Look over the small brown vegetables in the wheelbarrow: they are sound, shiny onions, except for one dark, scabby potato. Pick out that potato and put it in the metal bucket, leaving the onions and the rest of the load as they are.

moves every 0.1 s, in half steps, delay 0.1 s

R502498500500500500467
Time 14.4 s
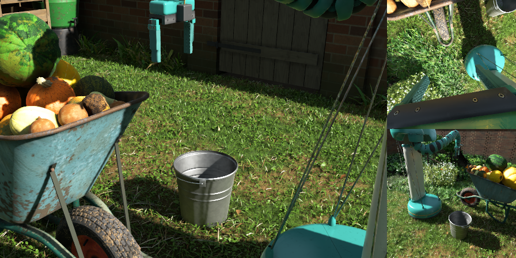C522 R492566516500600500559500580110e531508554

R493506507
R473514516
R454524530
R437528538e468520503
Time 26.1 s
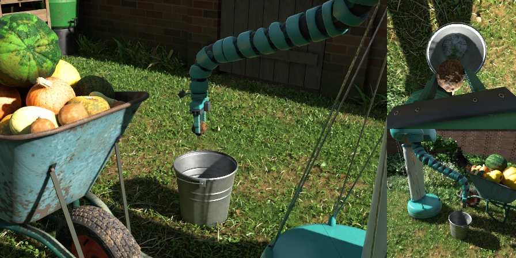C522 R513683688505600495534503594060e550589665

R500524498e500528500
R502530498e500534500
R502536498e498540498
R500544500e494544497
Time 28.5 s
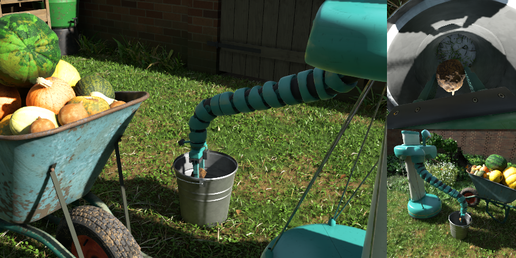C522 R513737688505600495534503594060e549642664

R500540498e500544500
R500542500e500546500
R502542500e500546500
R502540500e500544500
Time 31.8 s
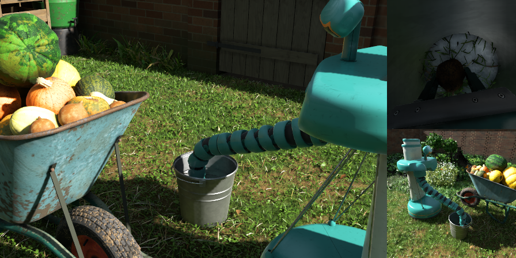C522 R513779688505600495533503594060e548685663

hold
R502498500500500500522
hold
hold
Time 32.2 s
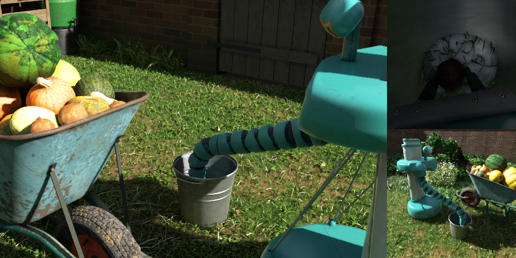C522 R513779688505600495534503594060e548685664

hold
hold
hold
R502492500
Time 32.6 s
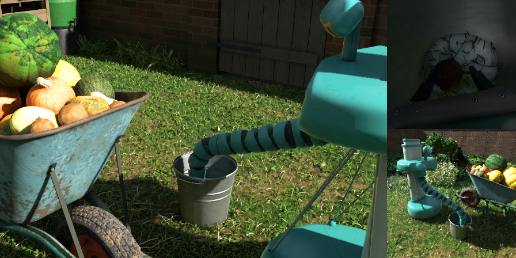C522 R513779688505600495534503594082e548685664

R502480500
R500464498e517482513
R500446498e519466514
R500430500e518454517
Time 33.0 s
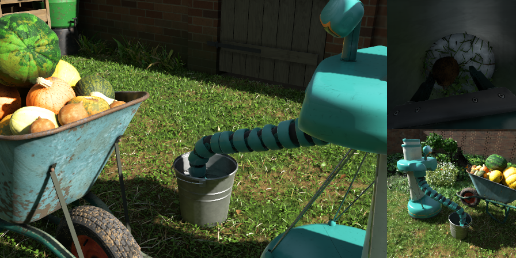C522 R513775688505600496534502594082e550683665

R502414502e521442516
R502404500
R502396500
R500396498
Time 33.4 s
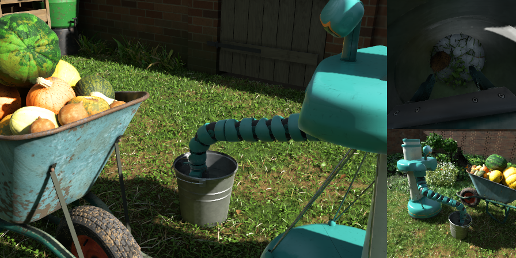C522 R513758688505600496534502594082e555671668

R500396498
R498396500
R500396500
R498394498
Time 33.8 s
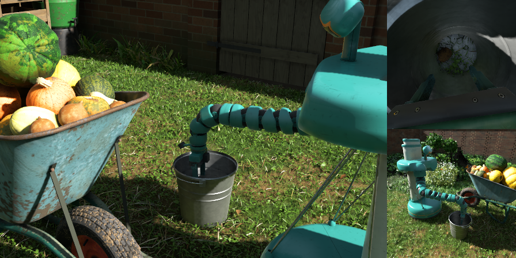C522 R513737688505600496534502594082e559658669

R498396498e503436508
R498398496e501426514
R498410502e502426518
R498432498e499440510
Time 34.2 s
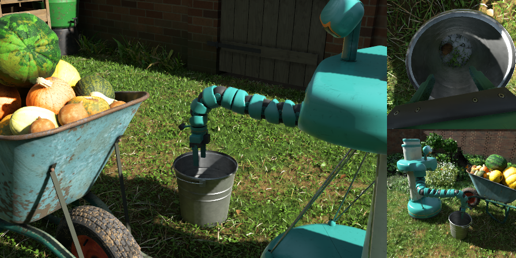C522 R513715688505600496534502594082e561645670

R500460498e501464510
Re499486506
hold
hold
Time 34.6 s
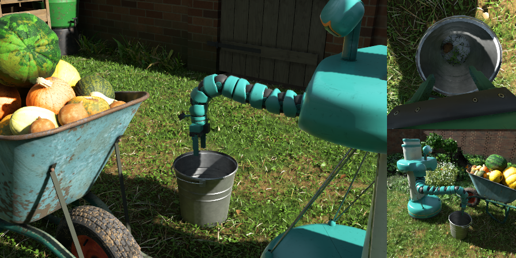C522 R513706688505600496534503594082e561636671

hold
hold
hold
hold
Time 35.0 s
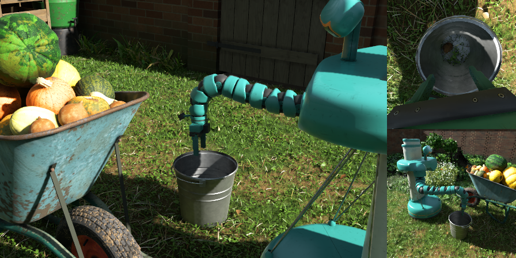C522 R513706688505600495534503594082e561636671

hold
hold
hold
hold
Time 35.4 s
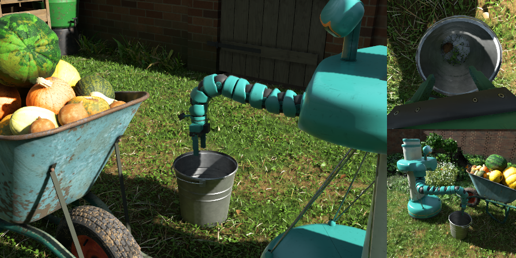C522 R513706688505600495534503594082e561636671

done
